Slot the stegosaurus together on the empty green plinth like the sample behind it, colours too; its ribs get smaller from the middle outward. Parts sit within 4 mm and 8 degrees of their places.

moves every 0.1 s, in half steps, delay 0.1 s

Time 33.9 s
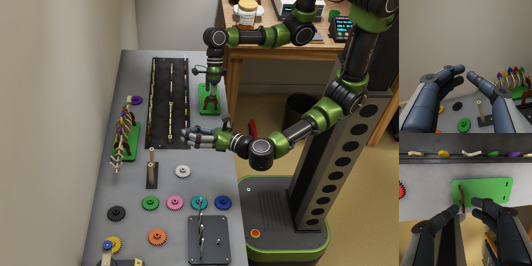C546 R522743539496598518481481596027t500477645i512521646m488522646e602690571 L498707443401488503499534594003t500511646i512490647m488490647e624688472

R454480466502398506500
R453482465503394515500
R456482465503396525500
R460484467504398534500
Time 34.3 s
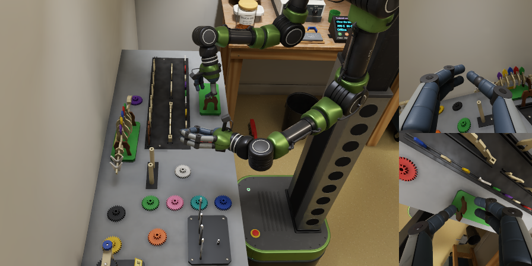C546 R514740533482597513432478570031t500475645i512524647m488524646e593689567 L498707443401488503499534594003t500511646i512490647m488490647e624688472

R461484469507398537500
R462486471511398536500
R460486472516398533500
R461488473521398529500
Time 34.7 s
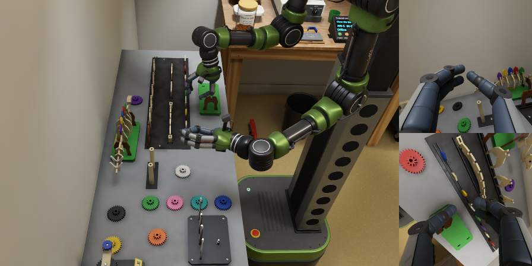C546 R507737528458591499411459521031t500475645i512524647m488524646e593689566 L499707443401488503498534594003t500511646i512490647m488490647e624688472

R461488473525398524500
R463488475530396518500
R460486472533396511500
R457484471537398503500
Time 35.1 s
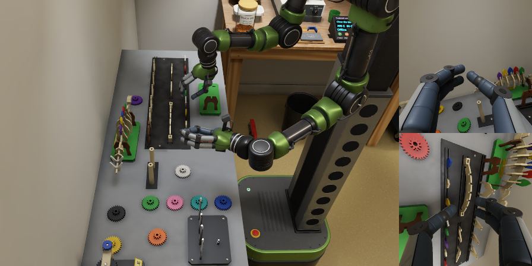C546 R499735523451586484422449463031t500475645i512524647m488524646e589688563 L498707443401488503499534594003t500511646i512490647m488490647e624688472

R456484470539400497500
R455484468542400490500
R454484466542400483500
R451482466541402478500
